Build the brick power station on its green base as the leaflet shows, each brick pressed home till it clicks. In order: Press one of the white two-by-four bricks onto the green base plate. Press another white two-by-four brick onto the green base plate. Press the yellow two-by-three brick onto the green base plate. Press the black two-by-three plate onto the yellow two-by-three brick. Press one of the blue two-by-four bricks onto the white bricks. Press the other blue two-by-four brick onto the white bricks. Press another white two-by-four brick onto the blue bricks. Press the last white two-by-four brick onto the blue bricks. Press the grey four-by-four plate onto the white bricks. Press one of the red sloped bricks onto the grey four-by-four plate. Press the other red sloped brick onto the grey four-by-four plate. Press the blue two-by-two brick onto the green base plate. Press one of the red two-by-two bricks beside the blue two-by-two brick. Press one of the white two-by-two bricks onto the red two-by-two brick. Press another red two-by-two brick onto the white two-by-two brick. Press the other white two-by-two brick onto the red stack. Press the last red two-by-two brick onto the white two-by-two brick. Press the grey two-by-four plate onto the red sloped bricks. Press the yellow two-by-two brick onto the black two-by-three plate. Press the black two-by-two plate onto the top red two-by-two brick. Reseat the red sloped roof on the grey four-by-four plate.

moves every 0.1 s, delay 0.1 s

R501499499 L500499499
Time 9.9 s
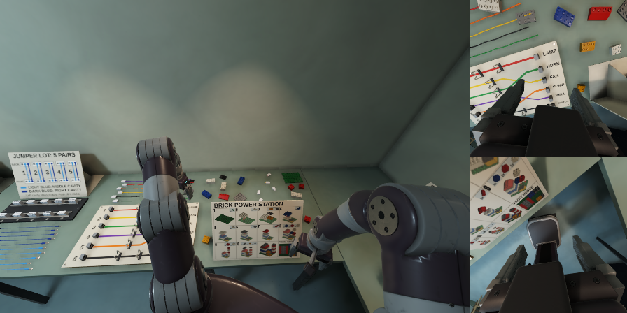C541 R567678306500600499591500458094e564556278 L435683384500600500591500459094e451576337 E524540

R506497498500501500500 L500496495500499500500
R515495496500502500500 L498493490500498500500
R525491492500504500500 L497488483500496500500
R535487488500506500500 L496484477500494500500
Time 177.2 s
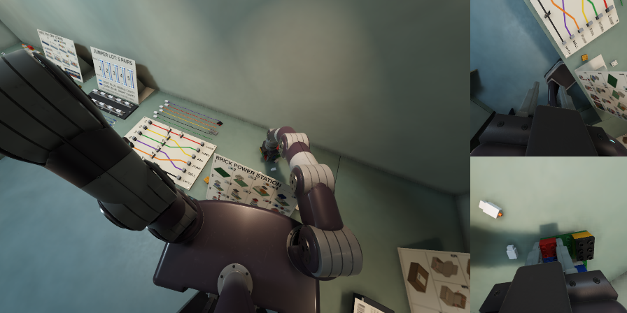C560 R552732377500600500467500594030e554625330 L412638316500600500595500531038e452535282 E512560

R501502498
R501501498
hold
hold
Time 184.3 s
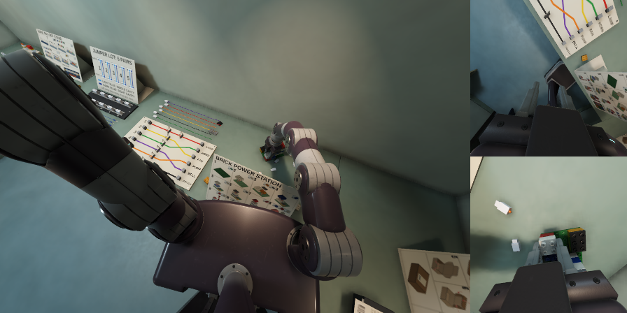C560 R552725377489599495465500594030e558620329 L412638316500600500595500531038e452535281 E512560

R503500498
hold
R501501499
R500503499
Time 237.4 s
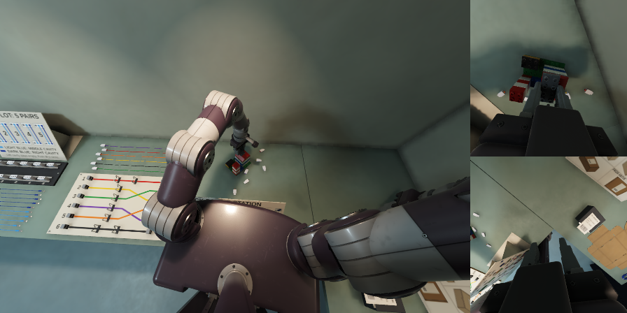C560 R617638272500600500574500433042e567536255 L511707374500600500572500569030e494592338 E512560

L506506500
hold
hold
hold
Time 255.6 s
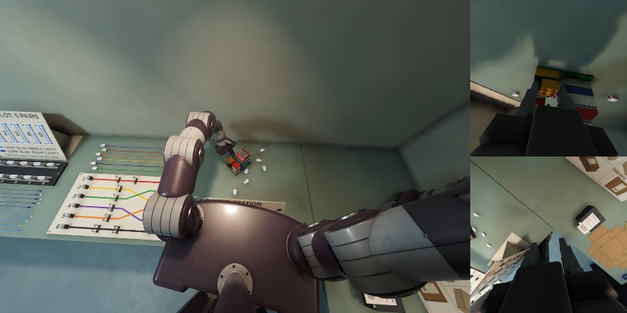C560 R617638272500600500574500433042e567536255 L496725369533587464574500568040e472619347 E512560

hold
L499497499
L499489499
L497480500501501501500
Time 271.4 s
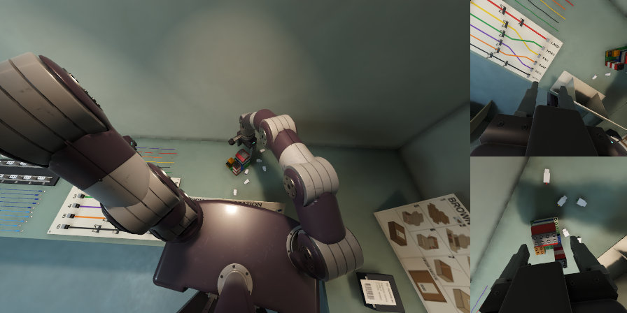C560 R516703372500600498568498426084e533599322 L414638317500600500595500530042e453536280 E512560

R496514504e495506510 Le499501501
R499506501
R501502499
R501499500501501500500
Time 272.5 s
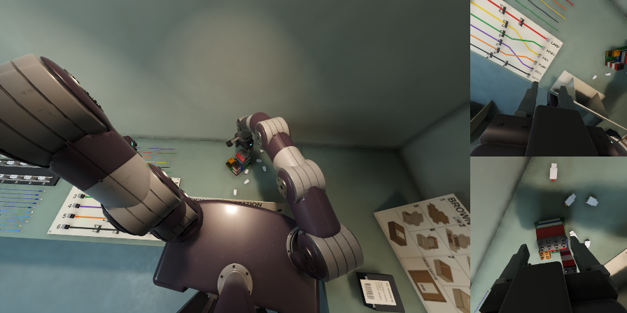C560 R514709375500600500567500426084e531605326 L414639317500600500595500530042e453536280 E512560

R501499498 L502499498
hold
hold
hold
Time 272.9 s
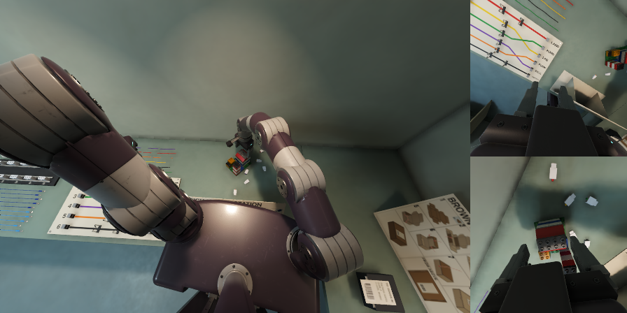C560 R514709374500600500567500426084e531605326 L414639317500600500595500530042e453536280 E512560

R500504496500500500496 Le502505498
R500511493
R501518493
R501522496
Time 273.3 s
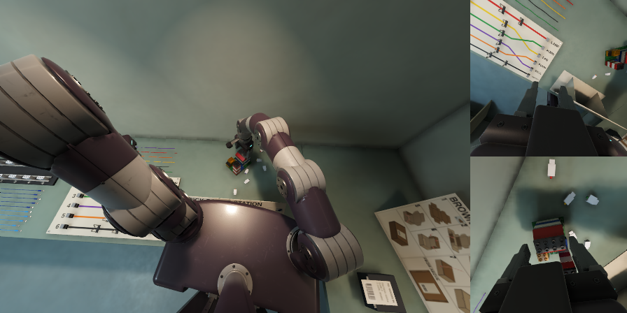C560 R514712373500600500567500426080e531606326 L414637317500600500595500530042e454536280 E512560

R500524497
R500521499
R501513499
R501506499
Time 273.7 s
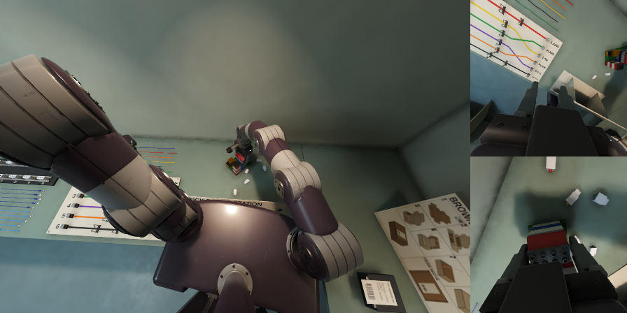C560 R514721372500600499567499426080e530614326 L414637317500600500595500530042e454536280 E512560

R501502499
hold
hold
R500499499500500500477
hold
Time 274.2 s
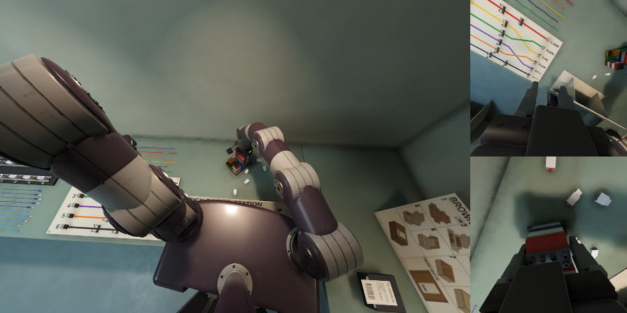C560 R514722372500600500567500426080e530616326 L414637317500600500595500530042e454536280 E512560

hold
hold
hold
R501497499
R501494499
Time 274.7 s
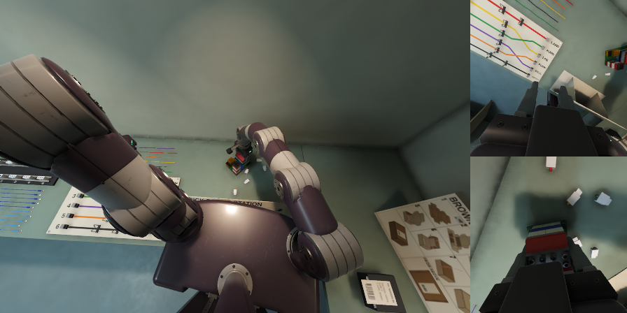C560 R514722372500600499567499426067e530616326 L414637317500600500595500530042e454536280 E512560

R501490499
R501486499
R500484499
R500485499
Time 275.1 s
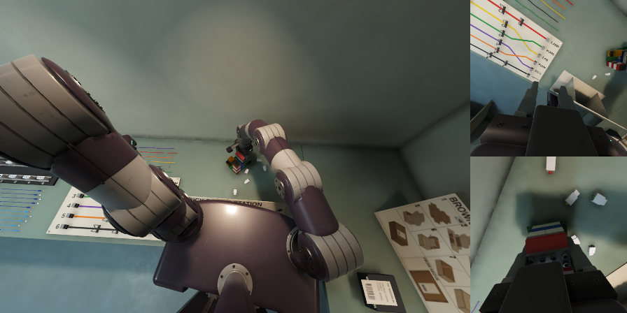C560 R514718372500600500567500426067e530612326 L414637317500600500595500530042e454536280 E512560

R501489499
R501493499
hold
R500497499
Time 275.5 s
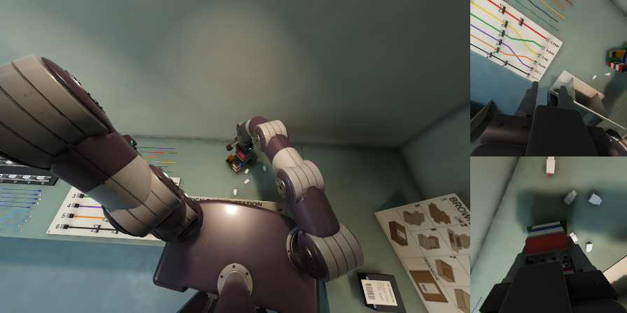C560 R514714372500600500567499426067e530608326 L414637317500600500595500530042e454536280 E512560

hold
hold
hold
R503498500500497501500
R506498501500495501500
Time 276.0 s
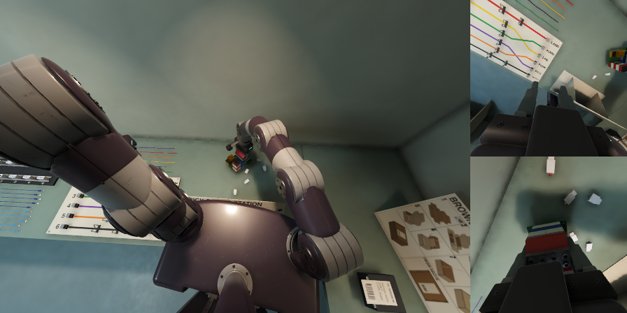C560 R514714372500600500567499426067e531608326 L414637317500600500595500530042e454536280 E512560

R510498502500492500500
R512498503500488500500
R515497505500485500500
R517497506500482500500
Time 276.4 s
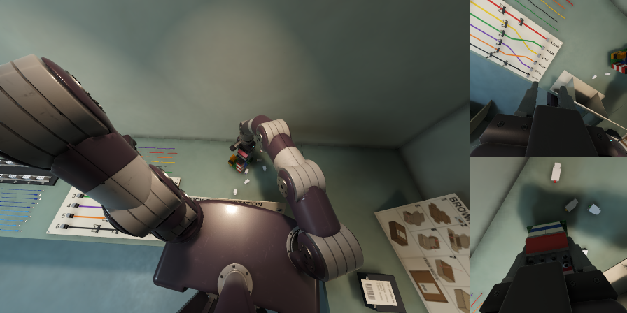C560 R519714374500600500578500437067e534608327 L414637317500600500595500530042e454536280 E512560

R518498505500482500500
R518498504500482500500
R517497504500481500500
R517497505500482500500
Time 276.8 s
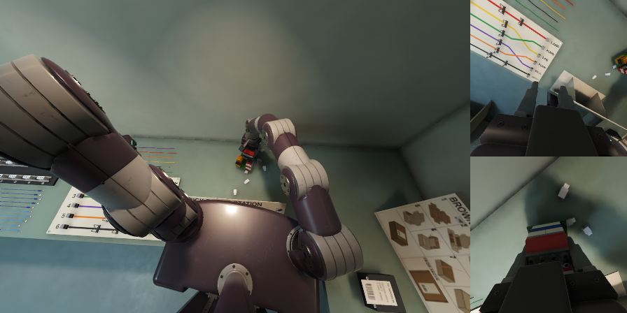C560 R526713377500600500593500462067e539608328 L414637317500600500595500530042e454536280 E512560

R517498504500482500500
R517498503500482500500
R517498503500482499500
R517498503500482499500
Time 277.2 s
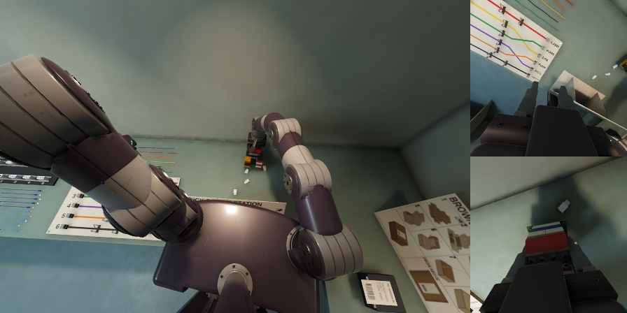C560 R533713379500600500599500490067e543609329 L414637317500600500595500530042e454536280 E512560

R516498502500481500500
R517498502500481500500
R517498501500482500500
R517498501500482500500
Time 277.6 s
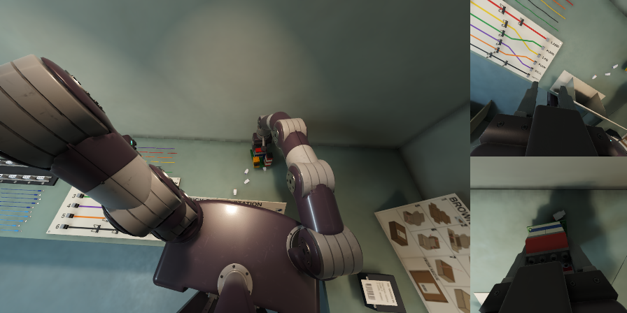C560 R540713381500600500598500519067e547609329 L414637317500600500595500530042e454536280 E512560

R517498501500482500500
R517499500500482499500
R517499500500482499500
R517498500500482500500
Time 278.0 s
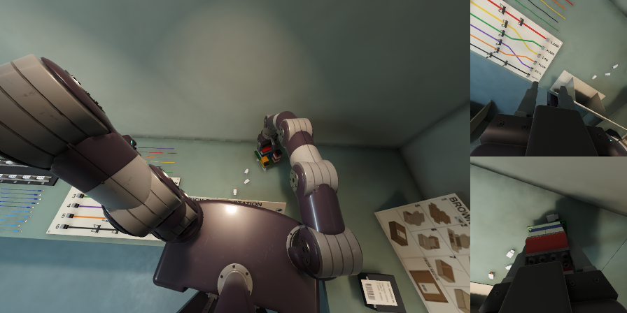C560 R548713381500600500589500546067e551609330 L414637317500600500595500530042e453536280 E512560

R518499500500482500500
R518499499500481500500
R519499499500481499500
R518499499500482499500
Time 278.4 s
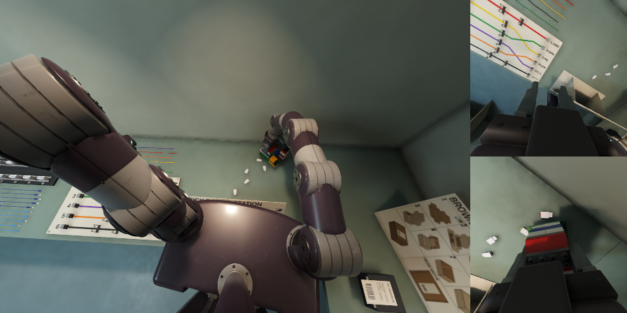C560 R555713382500600500572500570067e556609330 L414637317500600500595500530042e453536280 E512560

R518499498499482500500
R519499498499482500500
R520500498500482499500
R519501498500482499500
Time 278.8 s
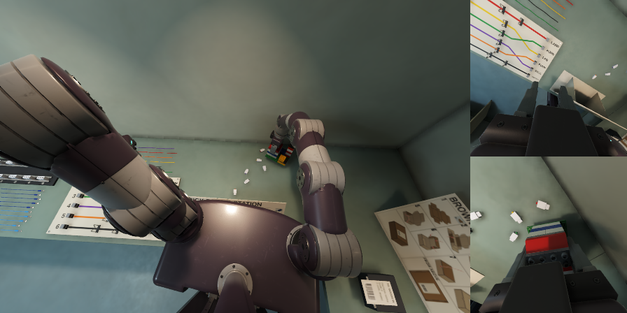C560 R563713382500600499549500587067e561610330 L414637317500600500595500530042e453536280 E512560

R520503498500482500500
R520506497500482500500
R518508497500484500500
R515509498500486499500
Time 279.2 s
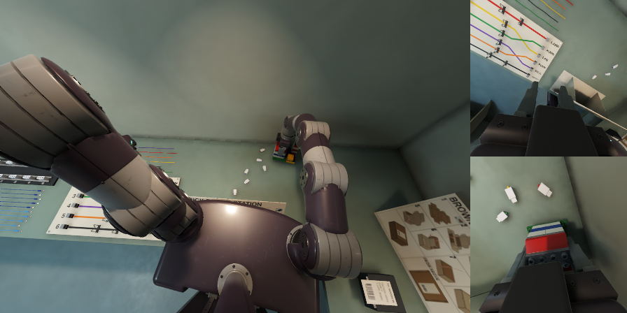C560 R572716381500600499523501597067e566613329 L414637317500600500595500530042e453536280 E512560

R511508498500490499500
R507505499501494500500 L500499499
R504502499501497500500
hold
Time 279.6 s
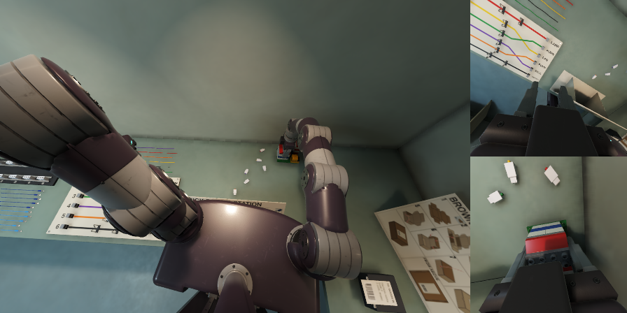C560 R576720381500600500510500600067e568617329 L414637317500600500595500530042e453536280 E512560

R500498499
hold
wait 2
R500501499
R500504499
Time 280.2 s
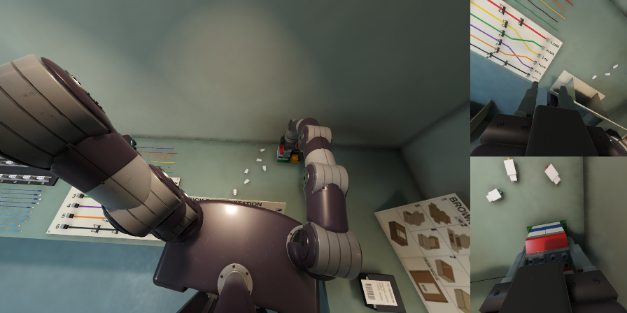C560 R576720381500600500509500600067e568617329 L414637317500600500595500530042e453536280 E512560

R500505499
R501504498
R501502499
R500500499
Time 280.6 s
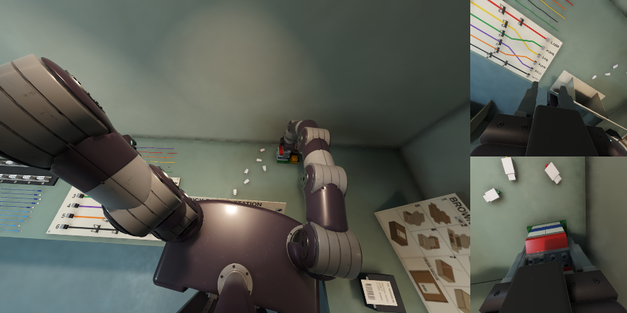C560 R576722381500600500509500600067e568619329 L414637317500600500595500530042e453536280 E512560

hold
hold
hold
R500501499500500500521
hold
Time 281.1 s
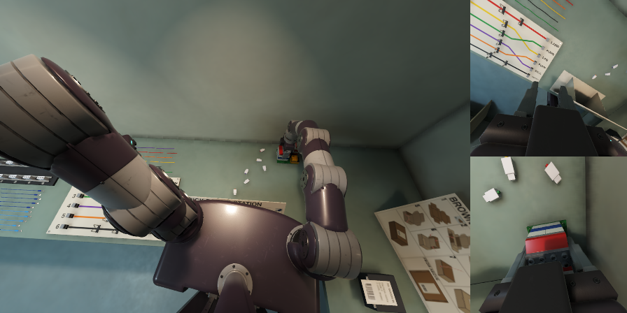C560 R576722381500600500509500600072e568620329 L414637317500600500595500530042e453536280 E512560

hold
R501499499
R501495499
R500488499
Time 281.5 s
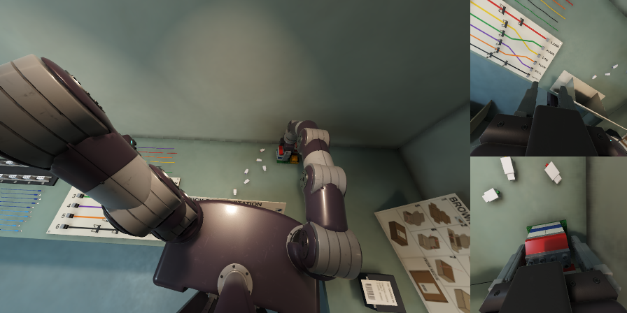C560 R576723381500600500509500600088e568619329 L414637317500600500595500530042e453536280 E512560

R500478499
R500467499
R500461498
R500460496
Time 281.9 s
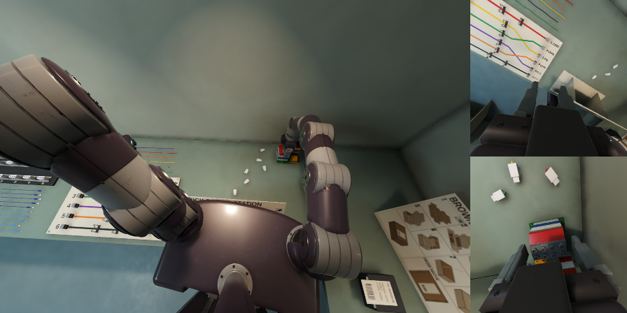C560 R576712381500600500509500600088e568606328 L414637317500600500595500530042e453536280 E512560

R500462490
R500467482
R499476477
R499485476
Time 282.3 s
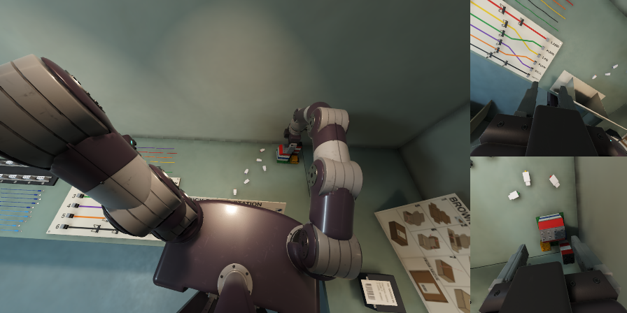C560 R576698377500600501509499600088e568593326 L414637317500600500595500530042e453536280 E512560

R500492481
R500496490
hold
hold
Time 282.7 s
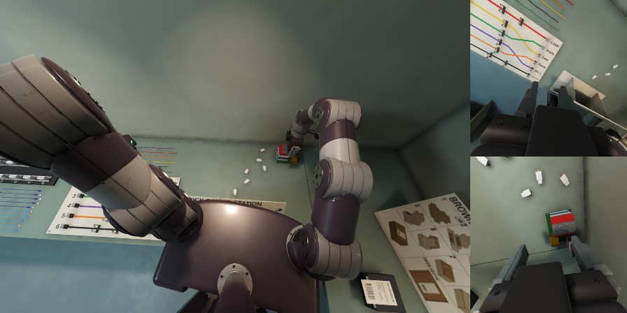C560 R575694370500600500509500600088e568585323 L414637317500600500595500530042e453536280 E512560

hold
hold
R509498498
R518497498
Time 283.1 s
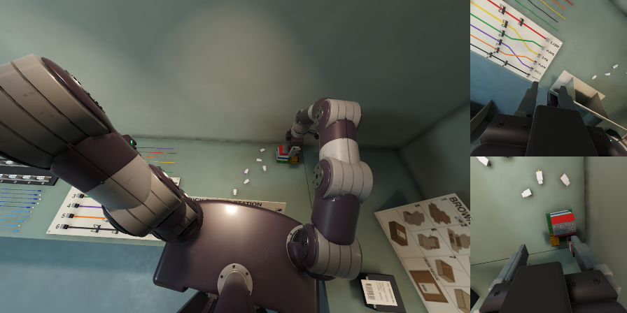C560 R576694369500600500509500600088e569585323 L414637317500600500595500530042e453536280 E512560

R526497498
R531496498
R531495497
R529495497
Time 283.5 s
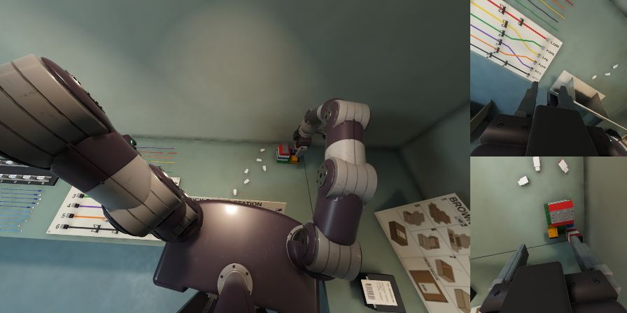C560 R587693369500600500509500600088e576586321 L414637317500600500595500530042e453536280 E512560

R521496498
R512498498
R505499499
hold
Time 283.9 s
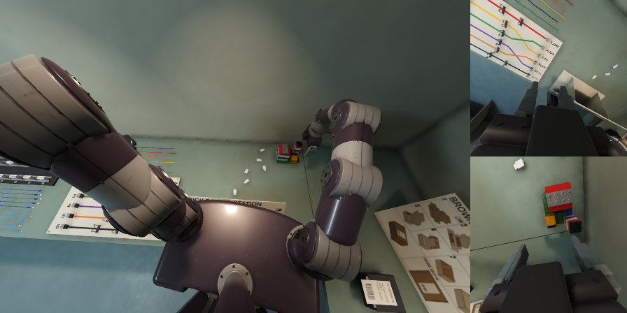C560 R595691368500600500509500600088e579586321 L414637317500600500595500530042e453536280 E512560

R500499499
hold
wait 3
R499499499
hold
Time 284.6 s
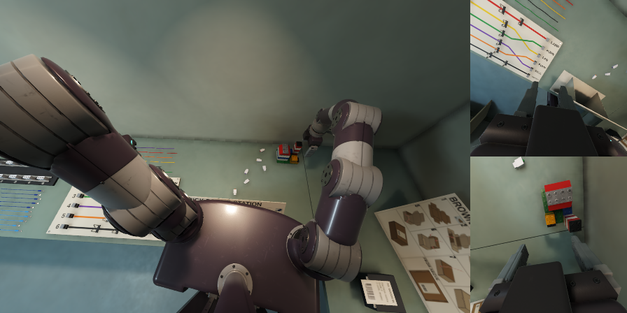C560 R595691368500600500509500600088e579586321 L414637317500600500595500530042e453536280 E512560

hold
hold
hold
hold
